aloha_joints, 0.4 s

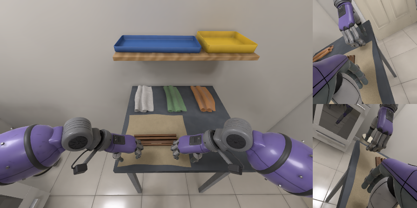R joints 48 53 -41 126 67 -64 -25, 362 -111 48, 0 0 -100, 26 97 0, 44, tips 15 16 125, 21 76 125, 4 76 125, -13 76 122. L joints 67 60 -65 126 69 -51 -17, 365 105 48, 0 0 -100, -26 96 0, 45, tips 15 -16 125, 21 -76 126, 4 -76 125, -13 -76 122. Torso joints 405. Base. Head 0 45. Camera 177 0 527, 71 0 -70, 0 -100 0
[1.170, 1.048, -1.140, 2.200, 1.196, -0.886, -0.300, 0.47, 0.015, -0.016, 0.125, 0.021, -0.076, 0.126, 0.004, -0.076, 0.125, -0.013, -0.076, 0.122, 0.830, 0.930, -0.719, 2.201, 1.173, -1.109, -0.434, 0.46, 0.015, 0.016, 0.125, 0.021, 0.076, 0.125, 0.004, 0.076, 0.125, -0.013, 0.076, 0.122, 0.405, 0.000, 0.000, 0.000, -0.001, 0.780]

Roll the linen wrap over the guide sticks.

[1.209, 0.995, -1.173, 2.095, 1.380, -0.932, -0.624, 0.43, 0.015, -0.018, 0.125, 0.021, -0.075, 0.126, 0.004, -0.074, 0.125, -0.013, -0.076, 0.122, 0.912, 0.843, -0.795, 2.098, 1.270, -1.179, -0.669, 0.44, 0.015, 0.019, 0.125, 0.021, 0.075, 0.125, 0.004, 0.075, 0.125, -0.013, 0.076, 0.121, 0.404, 0.000, 0.000, 0.000, -0.001, 0.779]
